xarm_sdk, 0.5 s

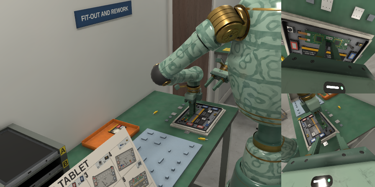R 454 28 105, -27 82 -51, 95 31 0, 50. L 347 190 32, 1 0 -100, 65 -76 0, 18. Base. Camera -778 769 717, 88 -23 -41, -28 -96 -5
right.set_servo_cartesian([453.9, 27.5, 104.7, 179.5, -59.6, 108.7])
right.set_gripper_position(390)
left.set_servo_cartesian([347.4, 190.3, 32.1, 179.8, -0.5, 40.5])
left.set_gripper_position(137)
base.move(0.0, 0.0, 0.0)

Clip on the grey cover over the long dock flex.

right.set_servo_cartesian([453.9, 27.6, 104.7, 179.5, -59.6, 108.7])
left.set_servo_cartesian([347.2, 190.2, 36.4, 179.8, -0.5, 40.6])
left.set_gripper_position(253)
base.move(0.2, 0.0, 0.0)
